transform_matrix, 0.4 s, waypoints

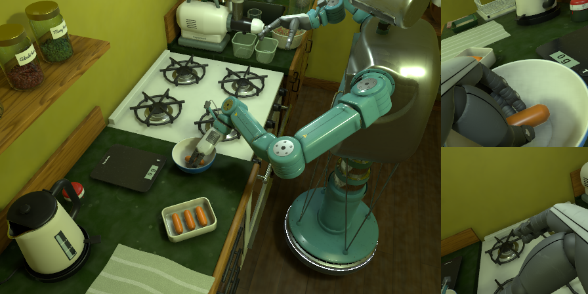R 393 33 321, 38 80 -46, 89 -46 -6, 96, tips 15 -12 123, 21 106 124, 4 106 125. L 560 392 35, 44 8 -90, -4 -99 -10, 19, tips 15 -28 124, 21 -62 126, 4 -63 125. Camera 191 1178 982, 23 -66 -72, -95 -32 -1
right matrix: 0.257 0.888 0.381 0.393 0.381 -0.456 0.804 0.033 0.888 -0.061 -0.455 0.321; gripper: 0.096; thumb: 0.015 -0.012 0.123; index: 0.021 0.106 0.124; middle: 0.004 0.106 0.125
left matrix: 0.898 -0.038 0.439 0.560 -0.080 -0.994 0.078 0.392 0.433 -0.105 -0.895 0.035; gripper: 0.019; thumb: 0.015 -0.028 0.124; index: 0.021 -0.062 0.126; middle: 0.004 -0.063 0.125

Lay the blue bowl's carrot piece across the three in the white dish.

right matrix: 0.257 0.888 0.381 0.393 0.381 -0.456 0.805 0.033 0.888 -0.061 -0.455 0.321
left matrix: 0.899 0.006 0.437 0.554 -0.038 -0.995 0.093 0.408 0.436 -0.101 -0.894 0.089; gripper: 0.004; thumb: 0.016 -0.037 0.122; index: 0.021 -0.057 0.124; middle: 0.004 -0.059 0.124
